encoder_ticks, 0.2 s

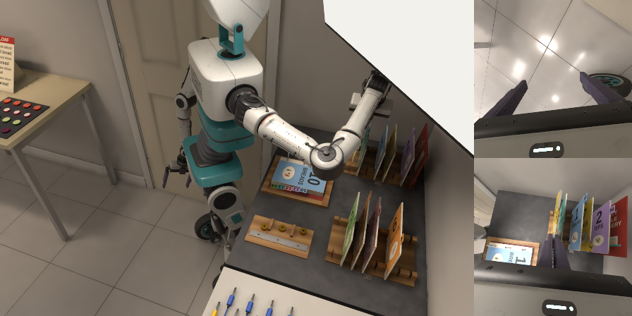R joints 80 70 -60 107 -79 83 -13, 483 -281 1077, 28 38 -88, 77 -64 -2, 4. L joints -24 20 -50 32 36 -16 -71, -181 327 393, -34 0 -94, 94 3 -34, 128. Torso joints 386. Base. Camera -289 -1131 1860, 23 71 -67, 95 -33 -2
2957,2847,1364,3262,1144,2997,1899,4,1774,2278,1483,2407,2457,1862,1236,128,386,0,0,2048

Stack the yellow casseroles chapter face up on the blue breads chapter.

2901,2988,1403,3303,1256,2883,1796,0,1774,2278,1482,2407,2459,1862,1235,128,386,0,0,2048
